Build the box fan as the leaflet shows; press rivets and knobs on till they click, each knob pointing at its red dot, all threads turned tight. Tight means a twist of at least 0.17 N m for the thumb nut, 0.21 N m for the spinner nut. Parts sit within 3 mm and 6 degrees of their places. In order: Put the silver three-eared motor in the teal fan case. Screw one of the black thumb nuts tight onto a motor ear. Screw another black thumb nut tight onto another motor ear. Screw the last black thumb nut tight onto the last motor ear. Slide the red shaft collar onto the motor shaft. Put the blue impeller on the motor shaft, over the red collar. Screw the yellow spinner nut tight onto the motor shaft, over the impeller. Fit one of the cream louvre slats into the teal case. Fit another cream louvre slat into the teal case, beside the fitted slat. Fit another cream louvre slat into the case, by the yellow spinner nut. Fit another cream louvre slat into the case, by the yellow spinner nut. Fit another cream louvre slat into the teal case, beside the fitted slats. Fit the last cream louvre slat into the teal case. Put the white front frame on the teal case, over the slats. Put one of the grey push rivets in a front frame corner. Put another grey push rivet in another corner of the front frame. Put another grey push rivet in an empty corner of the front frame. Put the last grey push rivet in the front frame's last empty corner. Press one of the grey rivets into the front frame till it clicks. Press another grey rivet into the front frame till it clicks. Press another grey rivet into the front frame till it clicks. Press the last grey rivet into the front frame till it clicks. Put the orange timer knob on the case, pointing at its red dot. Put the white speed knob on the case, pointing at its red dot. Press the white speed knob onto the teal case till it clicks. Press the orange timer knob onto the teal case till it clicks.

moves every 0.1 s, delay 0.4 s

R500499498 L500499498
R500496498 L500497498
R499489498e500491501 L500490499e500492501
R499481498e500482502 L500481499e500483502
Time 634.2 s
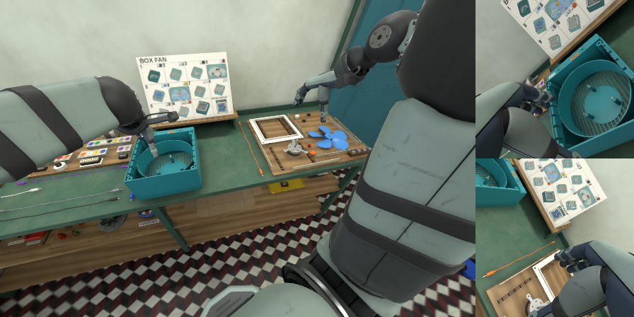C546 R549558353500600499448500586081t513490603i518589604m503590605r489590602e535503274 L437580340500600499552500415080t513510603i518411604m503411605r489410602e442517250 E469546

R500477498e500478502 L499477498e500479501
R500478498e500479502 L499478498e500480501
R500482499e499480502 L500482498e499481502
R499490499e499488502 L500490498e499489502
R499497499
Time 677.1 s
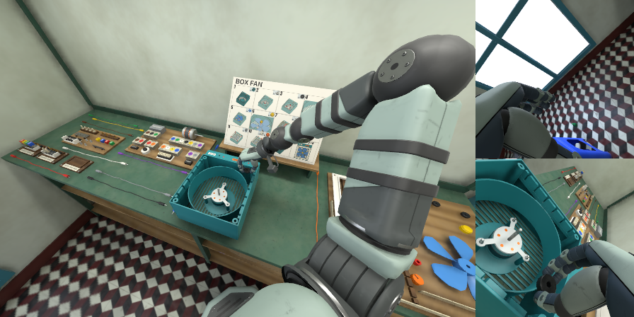C545 R510621352500600500407500536018t512524604i520554605m505555605r491536547e561520308 L364621172500600501599500487080t513510603i518411604m503411605r489410602e401523203 E469546

R490500501500495500500t500512497m501495498
R478501504500490500500
R466502507500485500500
R458504508500481500500
R458511508500481500500
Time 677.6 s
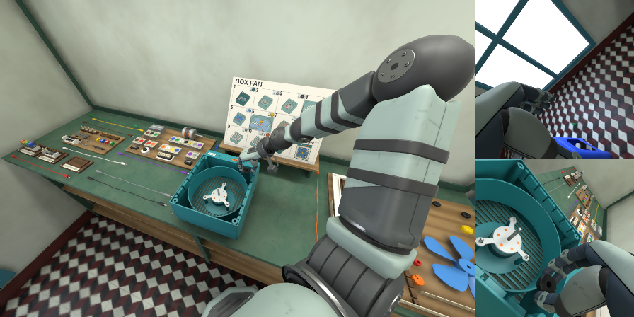C546 R510621352500600500407500536018t512524604i520554605m505555605r491536547e560520307 L363621172500600500599500487080t513510603i518411604m503411605r489410602e401523203 E469546

R464519507500483500500t502513496i499493498
R478529504500489501500t503513496
R491537501
R499536500501499501500m499494498
R501529499
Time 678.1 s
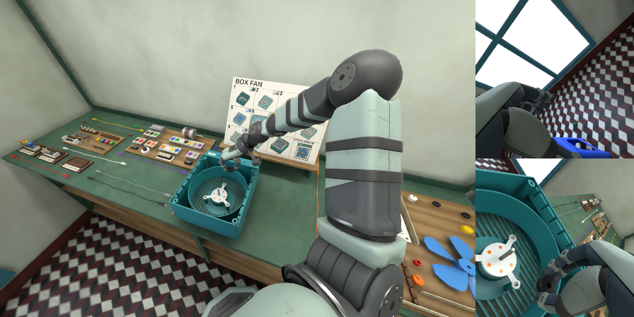C546 R491624355500600500400500508018t511524604i520553605m506555605r491536547e547526317 L363621172500600500599500487080t513510603i518411604m503411605r489410602e401523203 E469546

R501516499t502509498i498495498m500496499
hold
hold
Rt501509498
R502500500
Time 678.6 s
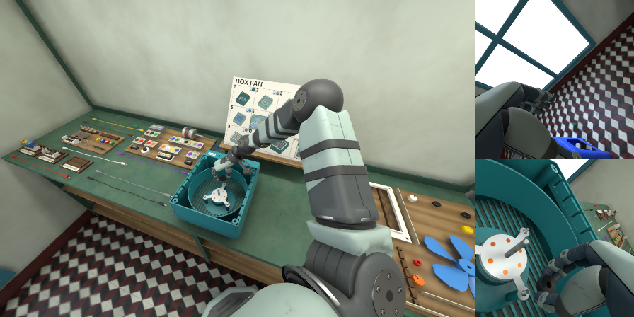C546 R485641356500600500400500497018t512524604i520554605m505555605r491536547e539540326 L363621172500600500599500487080t513510603i518411604m503411605r489410602e401523203 E469546

R503502500
R504505499
R504507499
R503509499
R501510499
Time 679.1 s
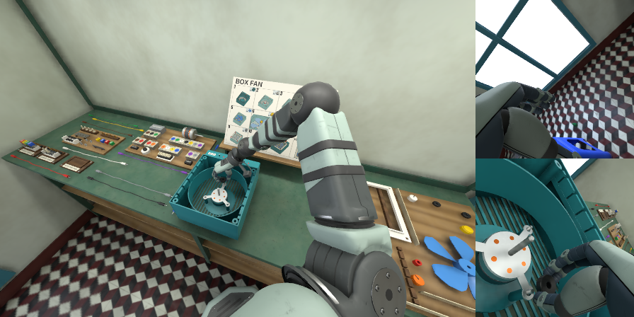C546 R485643357500600500400500498019t512523604i519554605m506555605r491536547e539541327 L363621172500600500599500487080t513510603i518411604m503411605r489410602e401523203 E469546

R500509499500504500500
R501505499500522500500
R501502500499541500500
R501500500499550500500
R501500500500551500500
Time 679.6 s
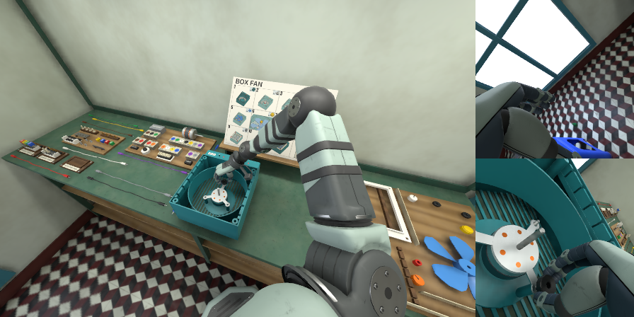C546 R486647356500600500400500498018t512523604i519554605m506555605r491536547e539543328 L363621172500600500599500487080t513510603i518411604m503411605r489410602e401523203 E469546

R501501500500549500500t501512497i500494499m499495499
R501501499500547500500t502514496i500493498m499494498
R501501499500546500500
R501501499500545500500
R501501499499546500500
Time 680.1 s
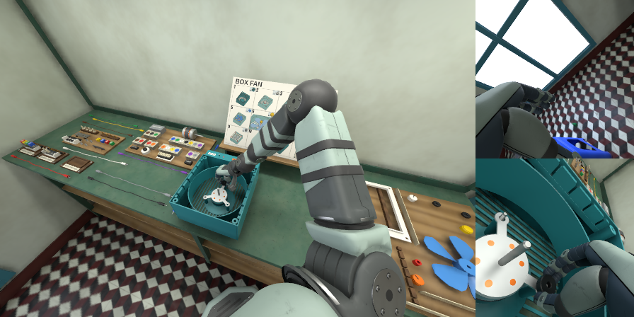C545 R486648357500600500422500563018t512523604i519554605m506555605r491536547e535538325 L363621172500600500599500487080t513510603i518411604m503411605r489410602e401523203 E469546

R502501499499550500500
R502501499500552500500
R502502499500553500500
R502501499499553500500
R502501499499552500500
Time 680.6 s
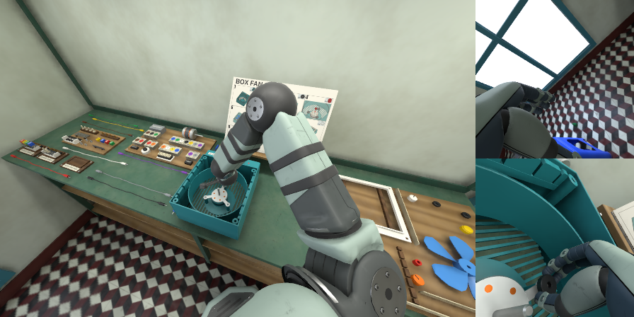C545 R486648357500600500497500600017t511524604i520553605m505555605r491536547e514538318 L364621172500600500599500487080t513510603i518411604m503411605r489410602e401523203 E469546

R502502499499552500500
R503502498499553500500t503512497e476538492
R503501498499551500500t503513496i498493498
R501501499499547501500e479542489
R501502499500546502500e489534495
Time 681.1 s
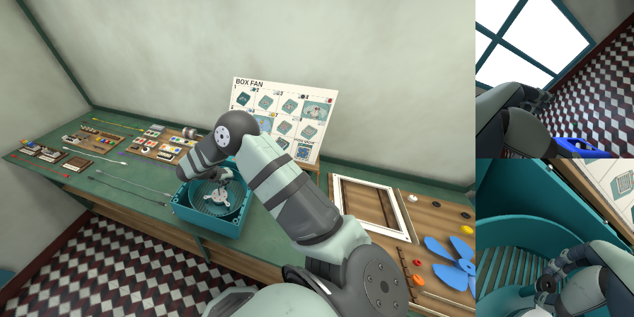C545 R486648357500600501581499558017t512524604i520554605m505555605r491536547e499551315 L364621172500600500599500487080t513510603i518411604m503411605r489410602e401523203 E469546

R501501498499548501500t501514496
R501501498498550501500e513527512
R501501499499551500500e522511520
R502500499499551500500e526506523
R502500499499551501500e526505522
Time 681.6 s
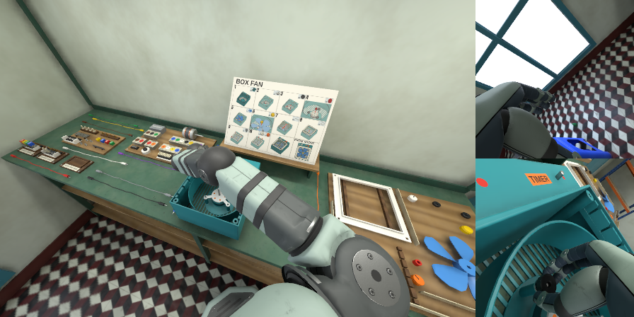C546 R486648357500600501595500468017t513524604i520554605m505554605r491536547e490571312 L364621172500600500599500487080t513510603i518411604m503411605r489410602e401523203 E469546

R502500499499547501500
R502500499499528501500
R502500499499510501500
hold
R501500499500499501500
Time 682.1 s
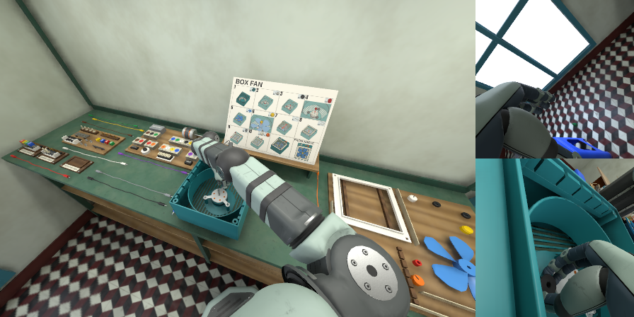C546 R486648356501600501529501404018t513523604i520553605m505553604r491536547e500577321 L364621172500600500599500487080t513510603i518411604m503411605r489410602e401523203 E469546

Rt501510498i499496499m500497499
R501500499500497501500t500503500i500499500m500499500
R501500499500491501500t500499500i500501500m500501500
R502498500500473501500
R502497502500456500500i500501500m500502500
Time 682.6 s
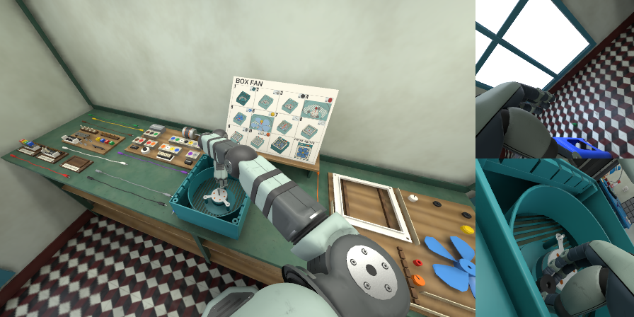C546 R486648356501600500503500400018t512523604i520553605m505553604r491536547e503579323 L364620172500600500599500487080t513510603i518411604m503411605r489410602e401523203 E469546

R502497501501449500500t499500500i500501500
R502498500501448501500t499497500i500503500m500503500
R502499500500448500500t500496500i500504500m500504500
R502500500500449500500m500504500
R502500500501449500500r500499502
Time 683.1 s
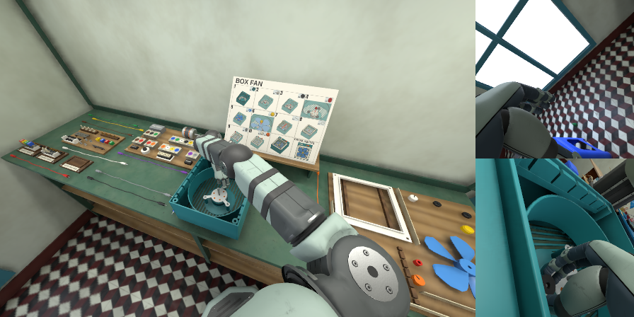C546 R486647357500600500539499408022t513521605i520556605m505555605r491536547e499575320 L364620172500600500599500487080t513510603i518411604m503411605r489410602e401523203 E469546

R502499499501449500500i500501500r500499504
R502500499500449500500i500501500m500501500r500500505e498469484
R502500499500449500500r500499505e507472495
R502500500501449500500r500499504e516474504
R501500501501448500500r500499504e520476507
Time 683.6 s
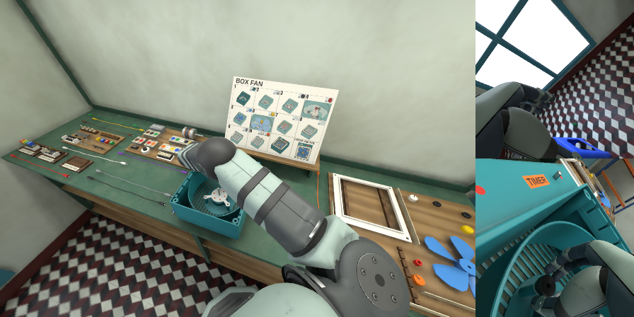C546 R486647357500600500598500482029t512518604i520560605m505560605r491536547e490560309 L364620172500600500599500487080t513510603i518411604m503411605r489410602e401523203 E469546

R501499501501448500500
R500499500501448501500
R500499499500449501500
R501499500500449500500
R502500501501451500500
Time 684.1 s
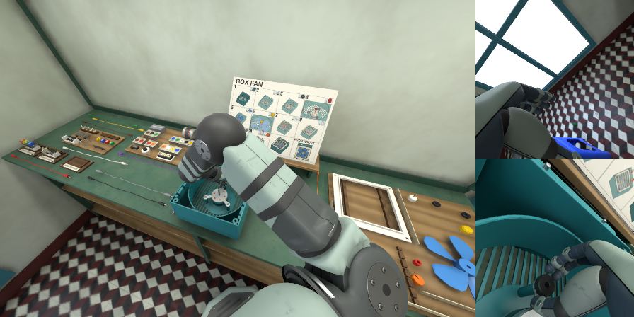C545 R487648357500600500570500571031t512518604i520561605m505561605r491534554e495544307 L364621172500600500599500487080t513510603i518411604m503411605r489410602e401523203 E469546

R502500501501453501500
R501499500500453501500
R501499500500452500500
R501499500501451500500
R501499500501449500500
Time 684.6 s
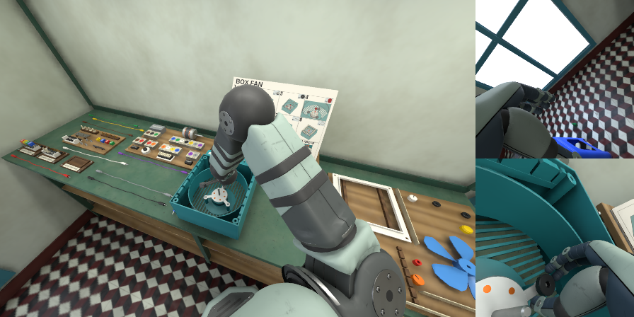C545 R486648357501600500482500598031t512518604i520561605m505561605r491534556e506535311 L364621172500600500599500487080t513510603i518411604m503411605r489410602e401523203 E469546

R501499500500448500500
R501500500500447500500
R501500499500447500500
R502500499500448500500
R502500499500448500500
